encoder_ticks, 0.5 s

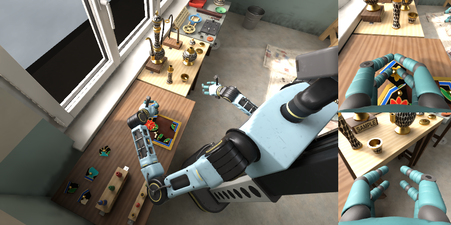R joints -19 6 -23 128 -31 -65 127, 451 -168 69, 77 -15 -62, -20 -98 -1, 23, tips 19 -20 131, 19 20 131, -19 20 131, -19 -20 131. L joints 8 43 -14 100 83 -56 40, 523 197 84, 44 -68 -58, -84 -55 1, 0, tips 19 5 131, 19 -8 130, -19 -11 132, -19 13 132. Torso joints 613. Base. Camera 99 456 869, 37 -34 -87, -60 -80 6
1836,2121,1782,3510,1693,1304,3495,23,19,-20,131,19,20,131,-19,20,131,-19,-20,131,2142,2534,1891,3185,2990,1412,2502,0,19,5,131,19,-8,130,-19,-11,132,-19,13,132,613,0,0,2048

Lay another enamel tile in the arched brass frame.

1836,2121,1782,3510,1693,1304,3495,23,19,-20,131,19,19,131,-19,20,131,-19,-20,131,2232,2533,1855,3060,3153,1179,2224,0,19,3,130,19,-4,130,-19,-3,129,-19,6,129,613,0,0,2048
